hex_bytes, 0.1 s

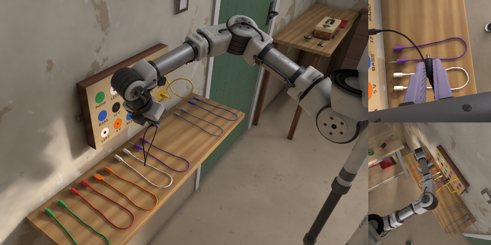R -63 571 744, 24 86 45, 87 1 -49, 11. Base. Camera 1608, 3 61 80, 100 -5 0

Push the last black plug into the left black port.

81A7957E28B884B6F7FFF800800800
